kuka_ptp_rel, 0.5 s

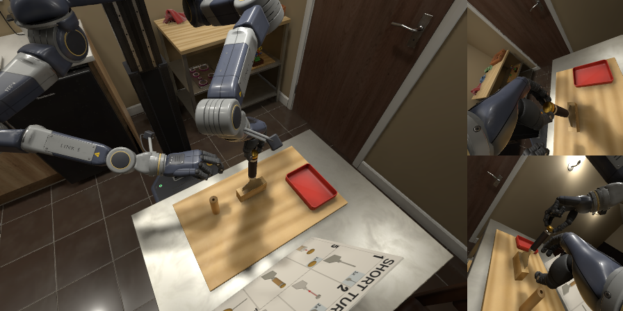R joints 46 75 -115 95 12 9 56, 488 9 973, 24 52 -82, 34 74 57, 43, tips 15 18 124, 24 77 125, 6 76 125, -10 40 66, -21 39 60. L joints 1 102 -118 51 106 -112 161, 533 125 1040, 0 0 -100, 47 -88 0, 21, tips 15 -27 124, 24 -62 126, 6 -63 125, -10 -43 56, -22 -42 51. Torso joints 638. Base. Camera 858 -103 1521, -56 28 -78, 49 87 -4

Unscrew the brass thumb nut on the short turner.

R: GRIP(43.7)
L: PTP_REL {A1 -0.03, A2 0.08, A3 0.01, A4 0.32, A5 -0.53, A6 0.14, A7 -0.97}
L: GRIP(26.7)
L: SET_thumb({thumb_x -3.8, thumb_y 16.3, thumb_z 3.4})
L: SET_index({index_x 1.9, index_y -13.1, index_z 2.9})
L: SET_middle({middle_x 0.0, middle_y -7.6, middle_z 1.2})
L: SET_ring({ring_x 0.5, ring_y 0.3, ring_z -0.7})
